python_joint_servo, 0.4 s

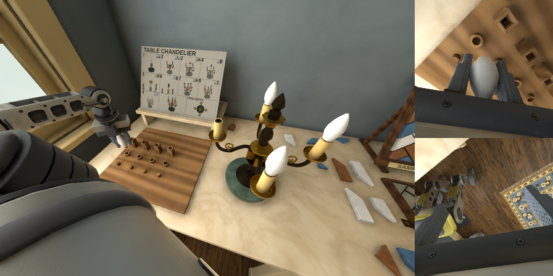R joints 24 116 14 110 129 -115 26, 250 -390 441, 0 0 -100, 0 -100 0, 110. L joints 103 114 -113 102 -98 80 46, 224 571 94, 0 0 -100, 83 -56 0, 33. Torso joints 473. Base. Head 36 44. Camera 106 49 510, 58 43 -69, 59 -80 0
right.servo_j([0.417, 2.018, 0.241, 1.912, 2.251, -2.007, 0.458])
right.gripper.move(0.110)
left.servo_j([1.794, 1.997, -1.975, 1.787, -1.707, 1.393, 0.798])
left.gripper.move(0.033)
torso.move(0.473)
base.move(0.000, 0.000, 0.000)
head.move(0.636, 0.762)

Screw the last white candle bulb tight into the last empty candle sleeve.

right.servo_j([0.416, 2.019, 0.242, 1.911, 2.252, -2.008, 0.457])
left.servo_j([1.851, 1.940, -1.825, 2.007, -1.657, 1.613, 1.191])
left.gripper.move(0.028)
